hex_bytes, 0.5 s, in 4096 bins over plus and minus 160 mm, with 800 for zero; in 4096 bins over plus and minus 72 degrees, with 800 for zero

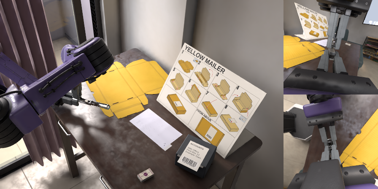R -280 849 942, -8 100 3, 37 0 93, 9. L -284 888 944, 93 0 -37, -37 0 -93, 18. Base. Camera 957, 0 67 74, 100 0 0

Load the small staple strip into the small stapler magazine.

8097F8839800800800EB5800800800800800800E77800800800
